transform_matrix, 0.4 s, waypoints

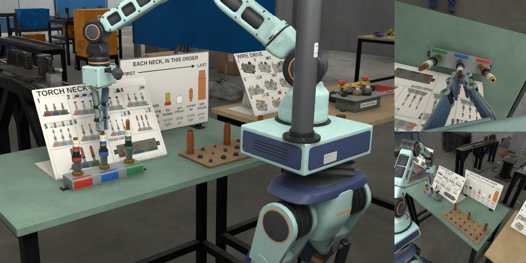R 528 342 181, 0 0 -100, -46 89 0, 11. Base. Camera -822 1045 586, 75 -60 -28, -62 -78 0
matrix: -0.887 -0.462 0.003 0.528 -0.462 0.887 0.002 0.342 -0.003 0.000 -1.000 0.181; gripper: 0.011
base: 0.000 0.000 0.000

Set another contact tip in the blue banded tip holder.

matrix: -0.943 0.332 0.003 0.527 0.332 0.943 -0.002 0.342 -0.003 -0.001 -1.000 0.181; gripper: 0.000
